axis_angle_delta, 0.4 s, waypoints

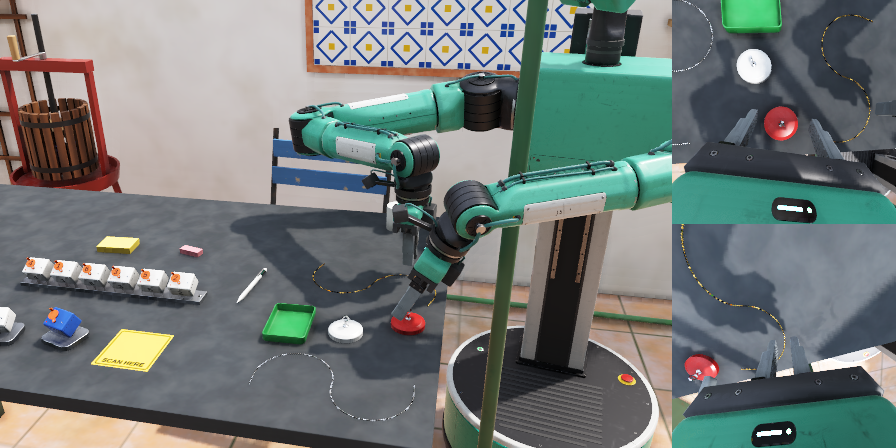R 480 -304 46, 0 0 -100, -100 -2 0, 20. L 648 -262 54, -1 -45 -89, -100 4 0, 76. Camera 1555 -36 638, -84 -33 -43, -36 93 -1

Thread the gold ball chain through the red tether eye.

right position: 0.1 -0.1 -2.6; rotation: 0.32 0.26 0.91 0.8
left position: 0.2 0.1 -3.8; rotation: -0.09 -0.06 -0.99 1.0
